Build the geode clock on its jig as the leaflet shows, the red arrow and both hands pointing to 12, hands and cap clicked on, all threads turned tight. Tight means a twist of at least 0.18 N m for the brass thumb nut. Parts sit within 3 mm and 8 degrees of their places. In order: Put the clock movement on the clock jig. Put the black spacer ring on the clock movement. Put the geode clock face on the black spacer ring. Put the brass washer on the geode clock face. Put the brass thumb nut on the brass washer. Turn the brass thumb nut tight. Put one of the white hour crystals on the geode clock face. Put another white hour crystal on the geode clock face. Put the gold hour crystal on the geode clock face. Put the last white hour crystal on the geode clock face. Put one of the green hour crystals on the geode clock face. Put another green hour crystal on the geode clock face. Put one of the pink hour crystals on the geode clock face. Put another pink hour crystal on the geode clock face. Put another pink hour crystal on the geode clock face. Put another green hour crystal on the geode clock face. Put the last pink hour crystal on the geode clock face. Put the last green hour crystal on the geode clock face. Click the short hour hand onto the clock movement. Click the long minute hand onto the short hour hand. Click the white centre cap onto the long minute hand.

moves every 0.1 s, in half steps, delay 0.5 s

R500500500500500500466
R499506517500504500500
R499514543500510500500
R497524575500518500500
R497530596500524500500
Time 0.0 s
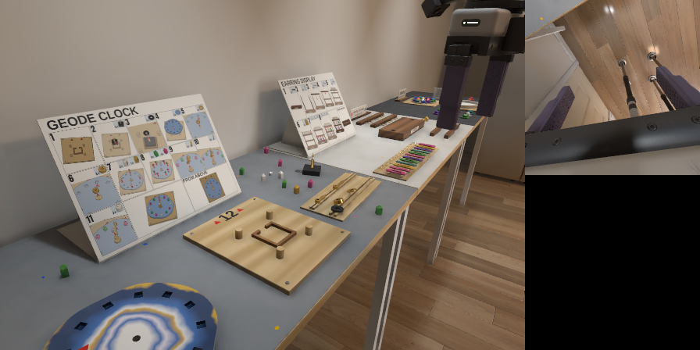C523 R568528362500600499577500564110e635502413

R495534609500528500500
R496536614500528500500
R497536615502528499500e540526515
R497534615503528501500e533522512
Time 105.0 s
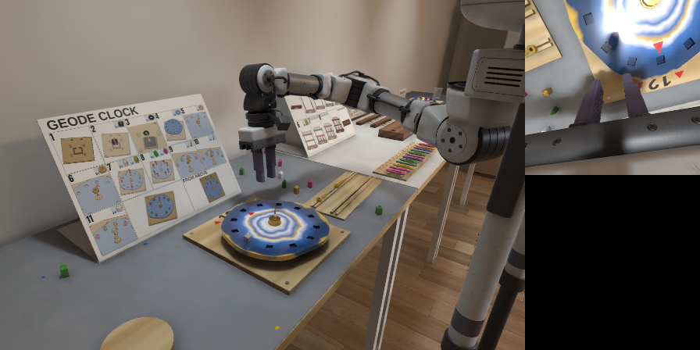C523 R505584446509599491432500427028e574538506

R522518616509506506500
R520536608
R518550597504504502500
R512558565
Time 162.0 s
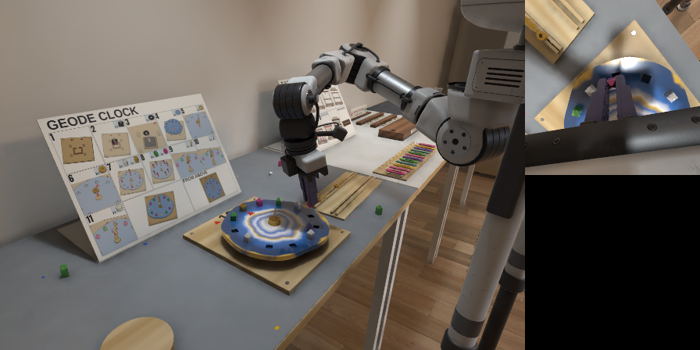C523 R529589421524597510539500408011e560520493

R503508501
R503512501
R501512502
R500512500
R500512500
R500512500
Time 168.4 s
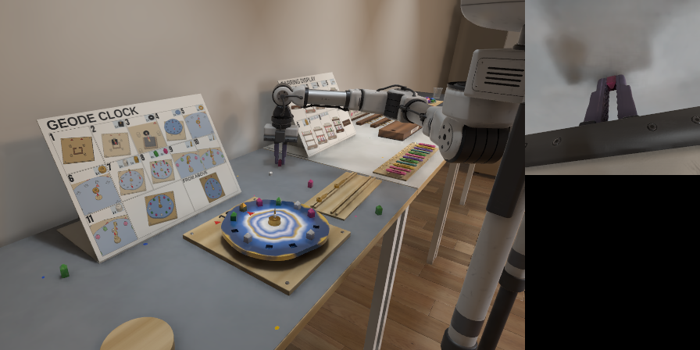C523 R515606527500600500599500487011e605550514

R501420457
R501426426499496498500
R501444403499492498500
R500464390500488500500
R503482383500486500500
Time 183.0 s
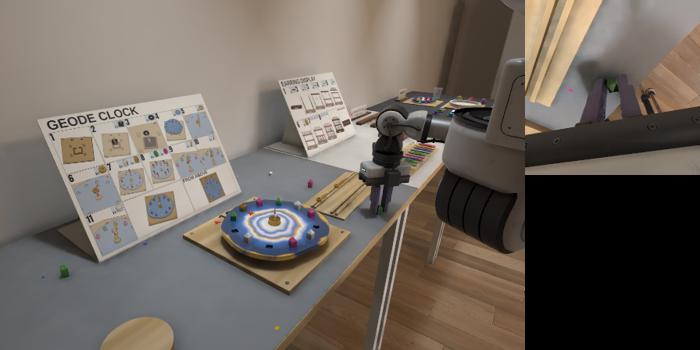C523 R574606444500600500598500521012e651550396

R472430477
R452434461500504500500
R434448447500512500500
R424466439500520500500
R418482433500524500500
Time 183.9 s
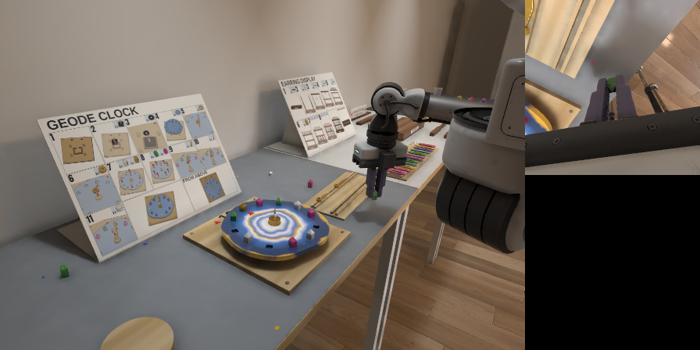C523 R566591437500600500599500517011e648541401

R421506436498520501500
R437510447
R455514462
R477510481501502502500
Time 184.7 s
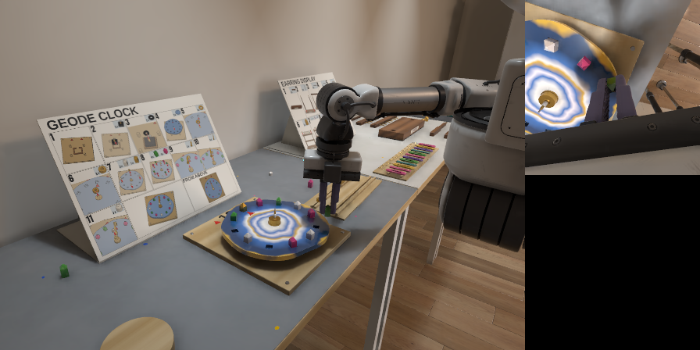C523 R534590411501600500599499487011e624531423

hold
R493502500
R486502500
hold
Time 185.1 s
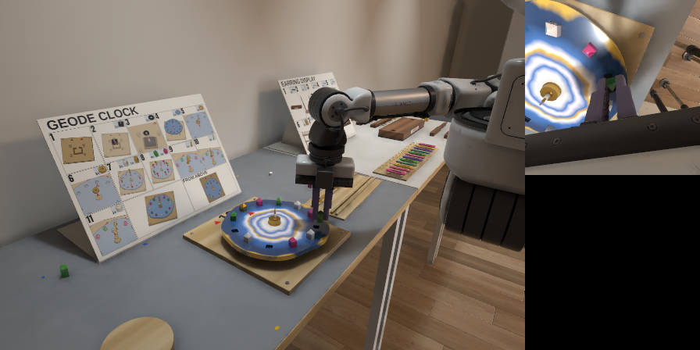C523 R531591409500600500599500486011e621530425

hold
hold
hold
R500504500500498500500
R500508500
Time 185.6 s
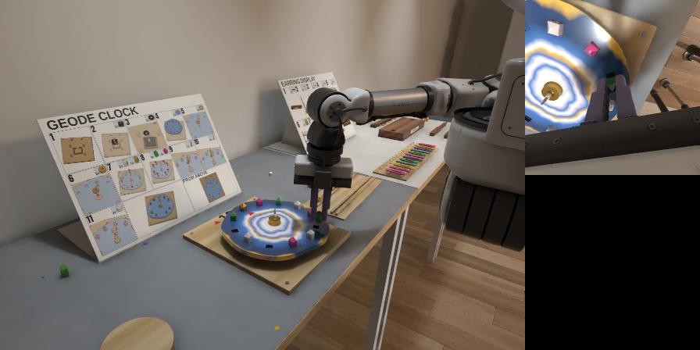C523 R530591409500600500599500486011e619530426

R500512500
R500512500
R500512500
R500512500
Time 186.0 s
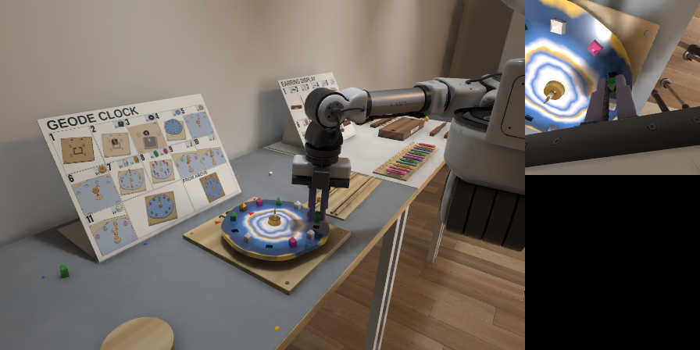C523 R530591409500600500599500486011e618530426

R500512500
R500512500
R500508500
hold
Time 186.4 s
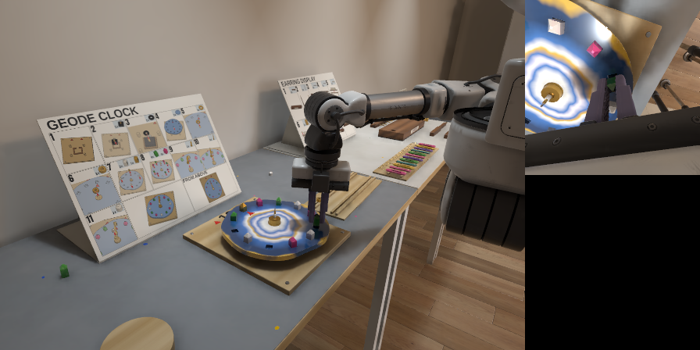C523 R530593409500600500599500487011e618531426

hold
R500500500500500500511
hold
hold
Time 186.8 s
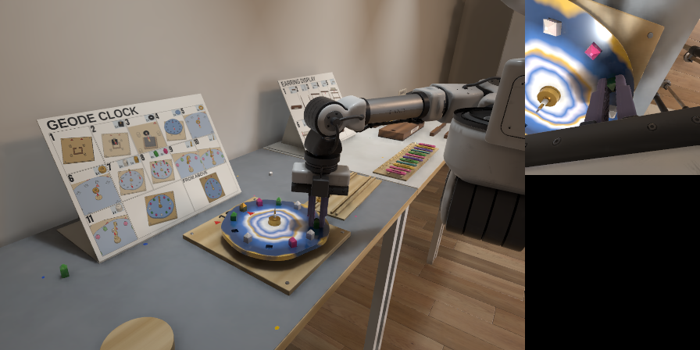C523 R530596408500600500599500487011e618533427

hold
hold
hold
hold
hold
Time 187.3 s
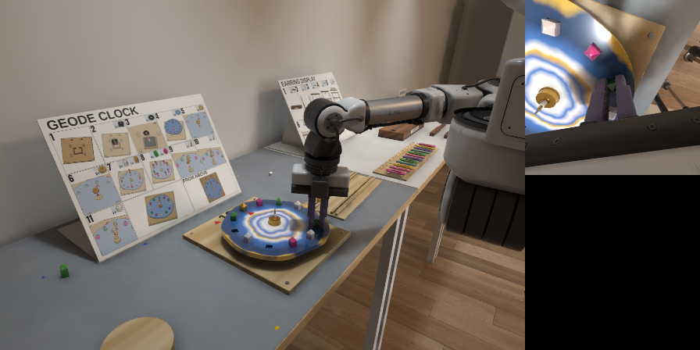C523 R530596408500600500599500487018e618533427

R501470506
R503444520500502500506
R506442555500506500500
R507462592500510500500
R509482614498516501500
R510494619500518500500
R510498619500518500500
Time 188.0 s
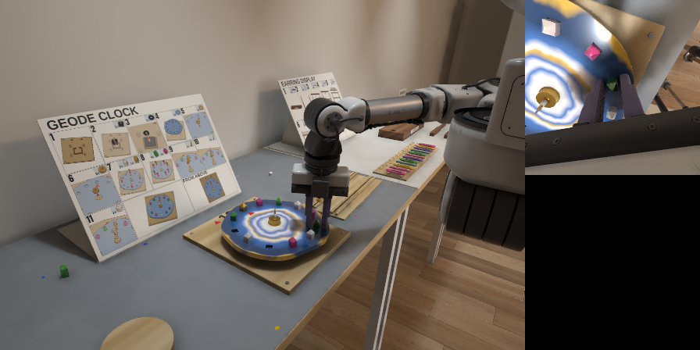C523 R530593409500600500599500487022e619530425

R510500619500518500500
R509502621500520500500
R509504621502520499500
R508506620502518499500
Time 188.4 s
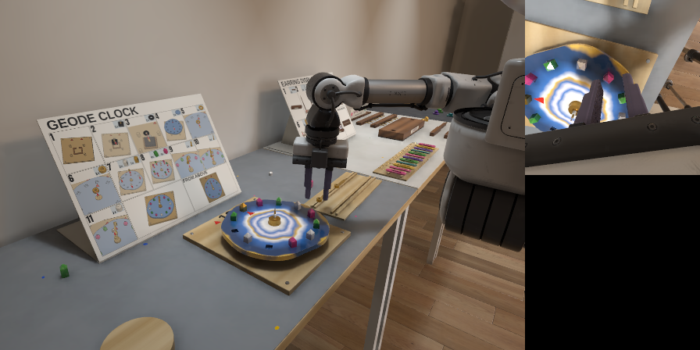C523 R531586425500600500598500480028e622530424

R509514617502518499500
R509526614503514501500
R509540605503510501500
R505550577
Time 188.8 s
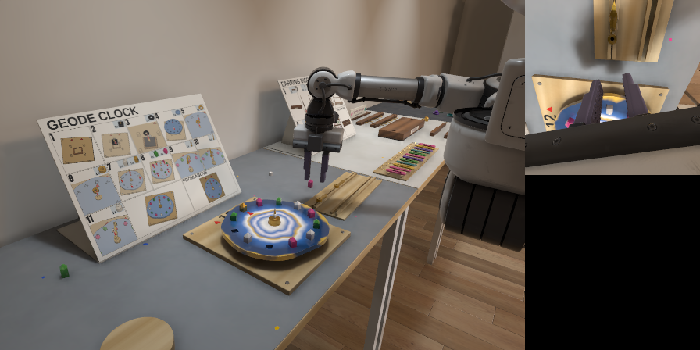C523 R533586449500600499594500467028e620531425

R501552544
R499534517502500499500
R499514506
hold
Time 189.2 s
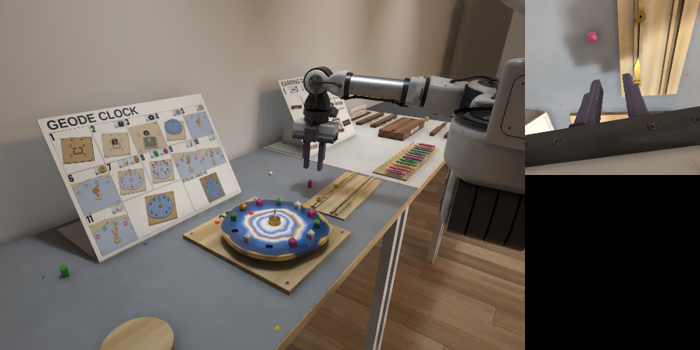C523 R535588473500600499590499456028e614534429

hold
R500516500
R500532500
R500538500
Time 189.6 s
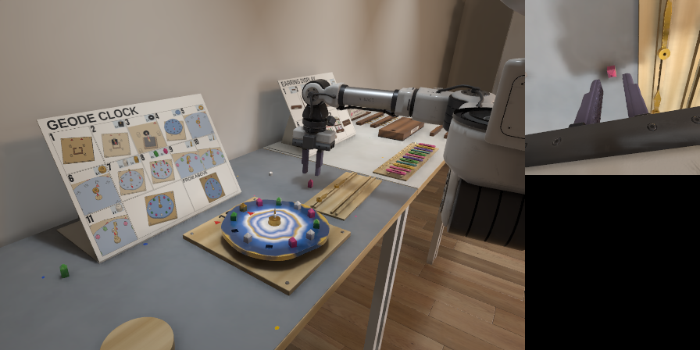C523 R536597483500600499589500454028e610539432

R500532500
R500522500
R501514502
hold
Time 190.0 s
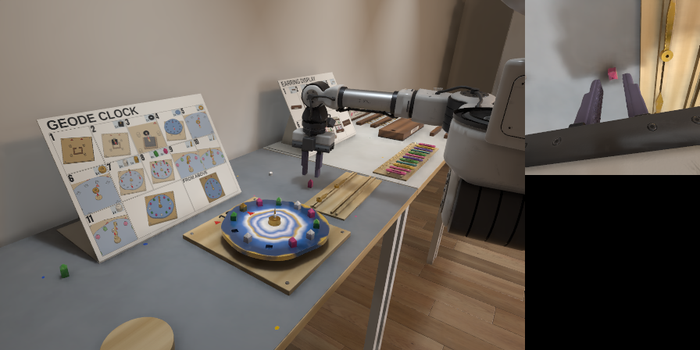C523 R536599484500600500589500454028e610539432

hold
hold
R499500498500500500472
hold
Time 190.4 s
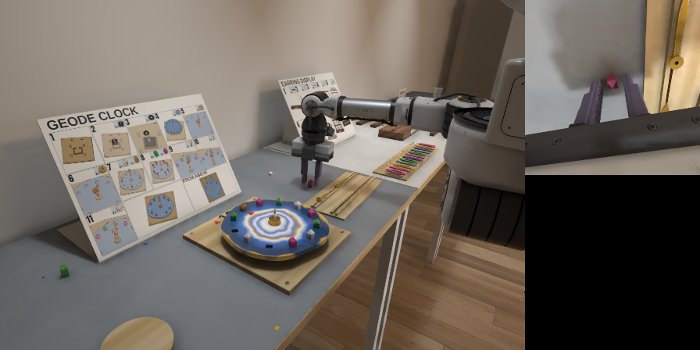C523 R536605484500600500589500454028e610542432

R500500500
hold
hold
hold
hold
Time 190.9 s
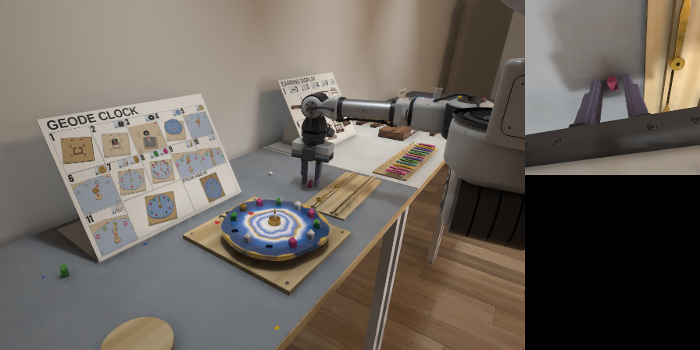C523 R536606484500600500589500454028e610543432

hold
hold
hold
R498470497
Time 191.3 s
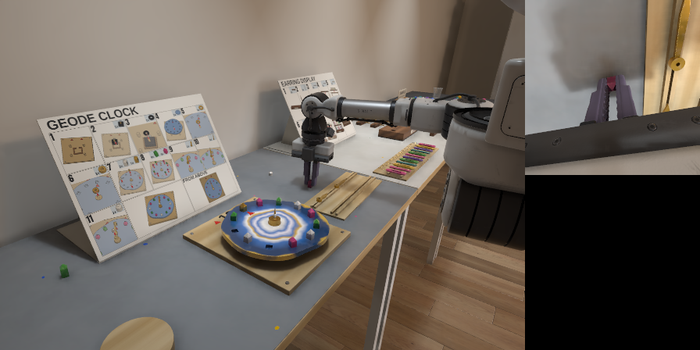C523 R536606484500600500589500454011e610543432

R493442488
R481422465500498500500
R466428441500494500500
R453442423500484500500
R445462412498472501500
R441480405497464499500
R440490403499462498500
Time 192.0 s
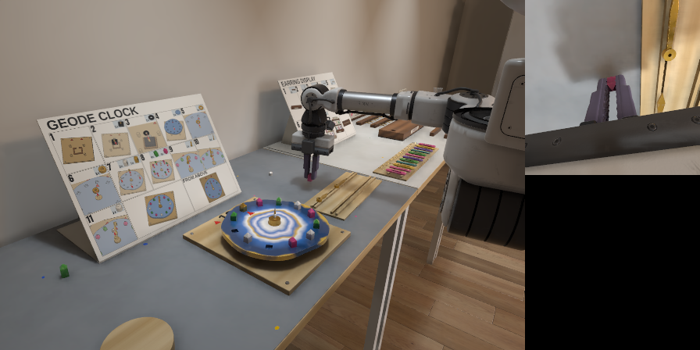C523 R535598482500600500589500454011e610540432

R440496403500464500500
R440498403498464501500
R440500403498464501500
R440500403500464500500
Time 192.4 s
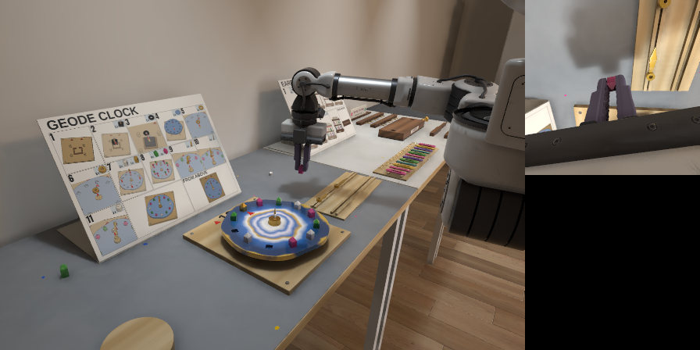C523 R525588466500600500594500467011e609533431

R440502403500464500500
R440502403500464500500
R440502403498464501500
R440504403498464501500
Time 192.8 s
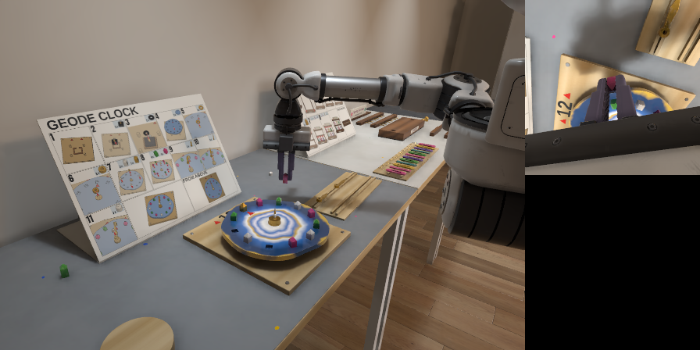C523 R513587447500600500600500492011e604531433

R440508403500468500500
R443512408500476500500
R454518425500486500500
R468522449
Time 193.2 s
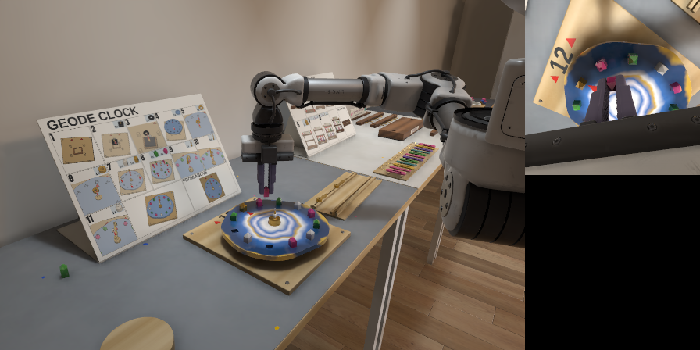C523 R501587427500600501598500518011e593531436

R484516474
hold
hold
R500500500
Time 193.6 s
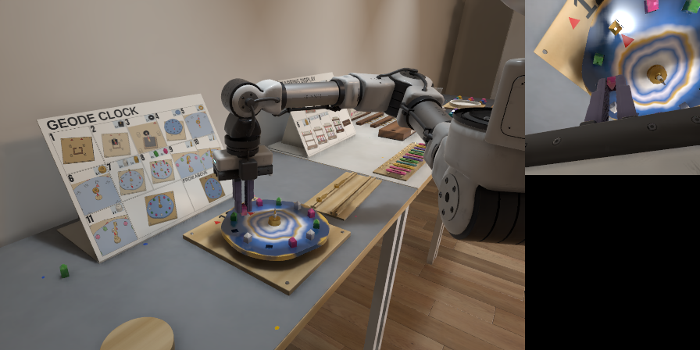C523 R490589408500600501593500537011e577530438

hold
R500502500
R501506502
R501510502
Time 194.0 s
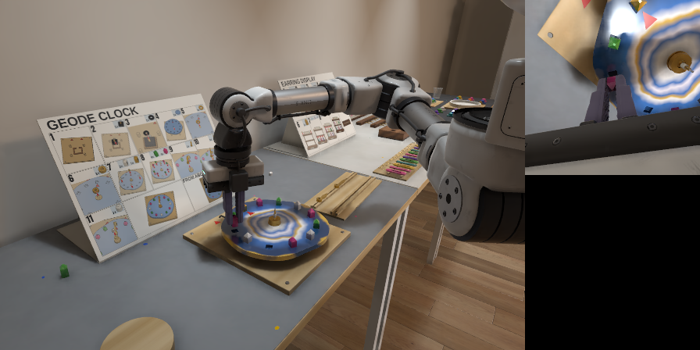C523 R487591403500600500593500538011e570531438

R501512502
R500512500
R500512500
R500512500
R500512500
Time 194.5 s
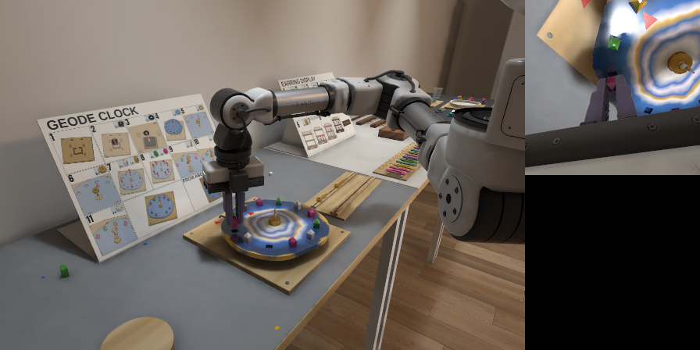C523 R487592403500600500593500538011e570531438

R500512500
hold
hold
hold
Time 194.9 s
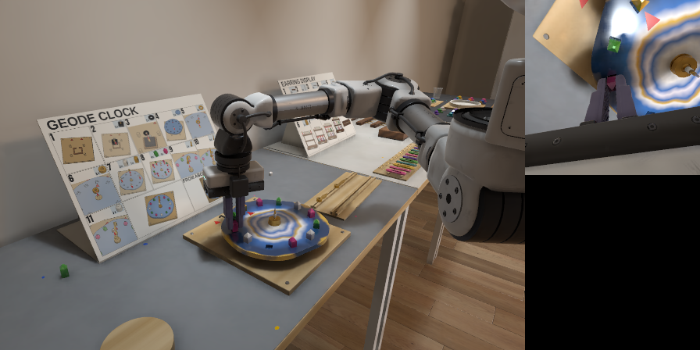C523 R487595403500600500593500538011e570533438

hold
R500502500498500501511
hold
hold
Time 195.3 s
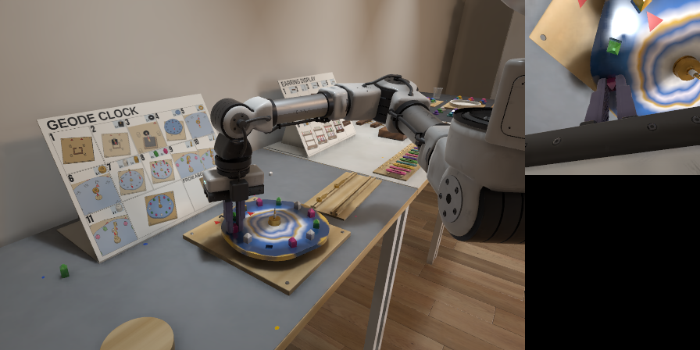C523 R487596403500600500593500538011e570534438

hold
hold
hold
hold
hold
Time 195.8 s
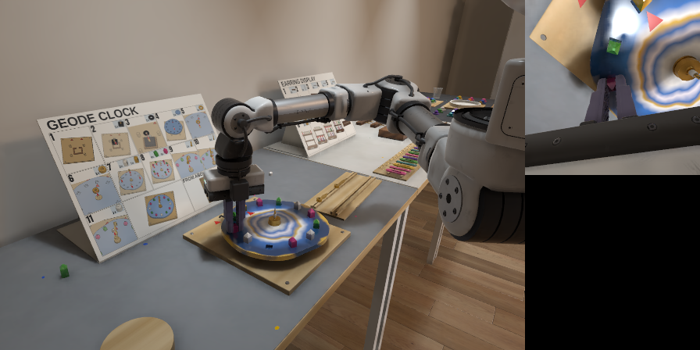C523 R487596403500600500593500538011e571534438

R494472499
R485446495500500500506
R453442485500498500500
R418460473500494500500
R395480466499492498500
R391490464500492500500
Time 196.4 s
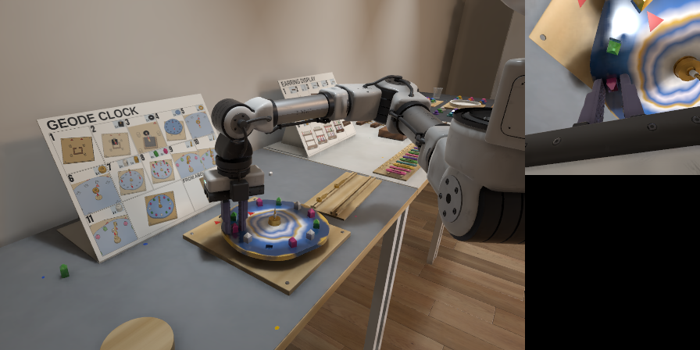C523 R487596403500600500593500538022e571534438

R391496464500492500500
R391500464501492502500
R391502464501492502500
R391502464501492502500
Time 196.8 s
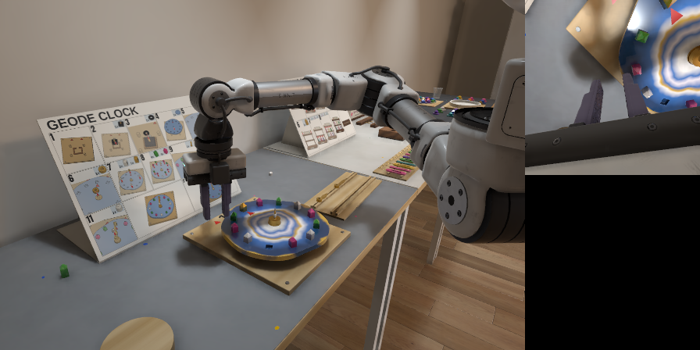C523 R475586400500600500592500540028e562529436

R391500464500492500500
R392504466500490500500
R392510466501490502500
R392516466499492503500
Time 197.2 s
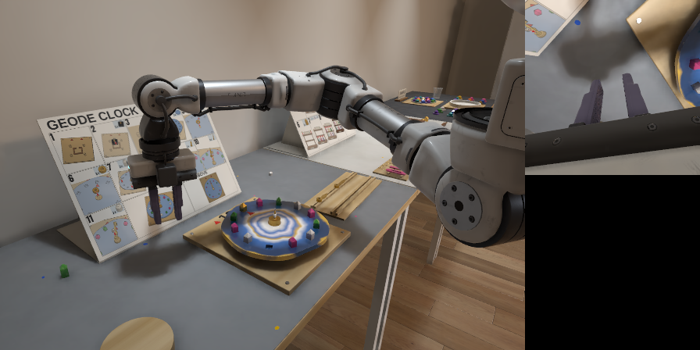C523 R453586392501600500589500545028e539529430

R395528466499494503500
R405542472
R434550480
R463550490
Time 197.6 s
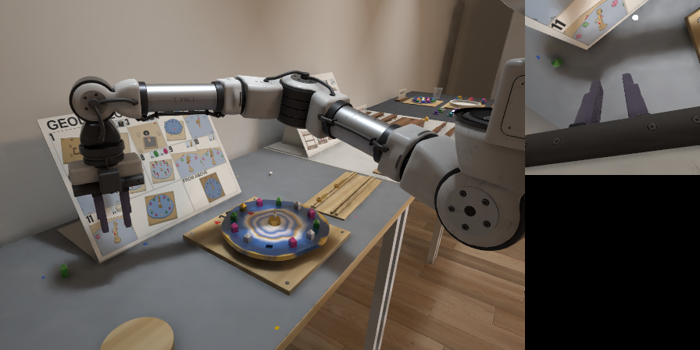C523 R431586385501600500586499551028e518531418

R485532498501500502500
hold
hold
hold
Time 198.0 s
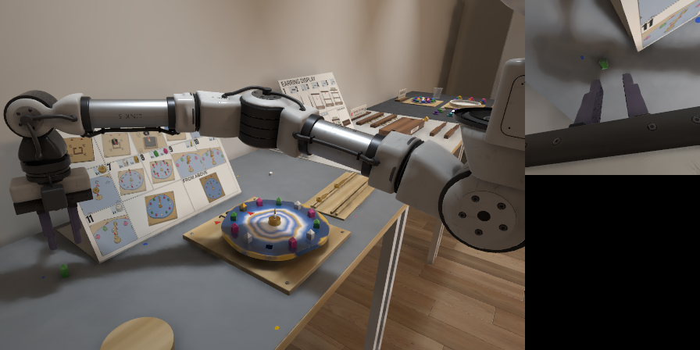C523 R411592379501600499584500554028e501536400

R503516505500496500500
R505532509500494500500
R505540509
R503534505
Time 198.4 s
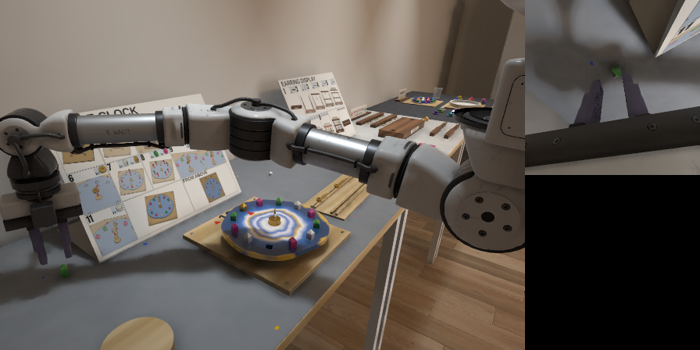C523 R408598378500600500584500554028e497540395

R502522499
R500512500
R500504500
hold
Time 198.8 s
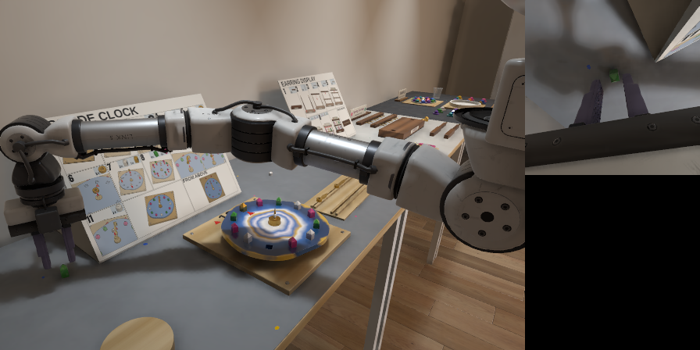C523 R409601379500600500583500556028e498541396

R500500500500500500472
R500500500
hold
hold
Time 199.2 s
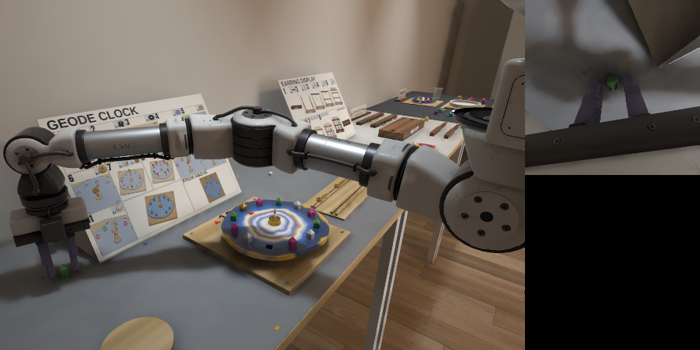C523 R409606379500600500583500556028e498543397

hold
hold
hold
hold
R504468500
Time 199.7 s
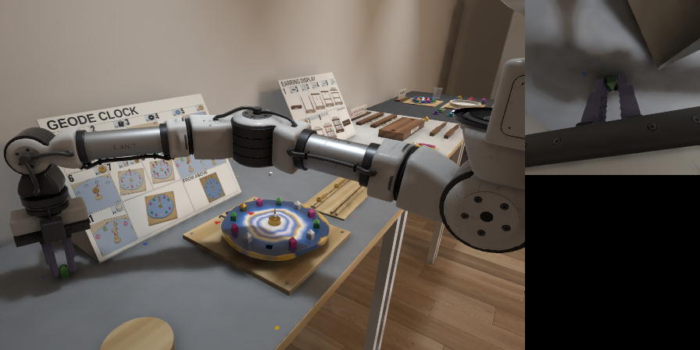C523 R409606379500600500583500556012e498543397

R512436500
R534414505
R561416507500504500500
R587432512500514500500
R604452513500524500500
R614474514499530498500
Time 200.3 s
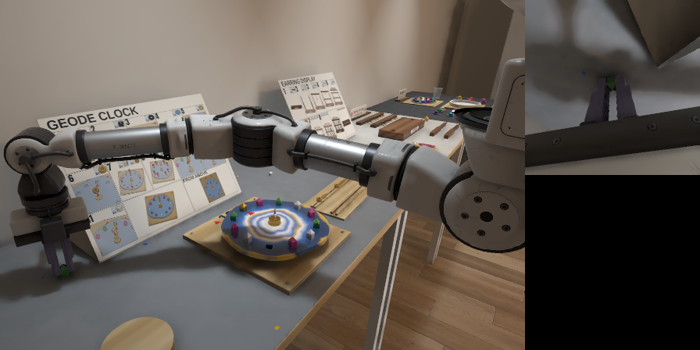C523 R410604379500600500583500556011e498543398

R619488513501530497500
R621498512501530497500
R621500512499532498500
R620502515499532498500e598492552
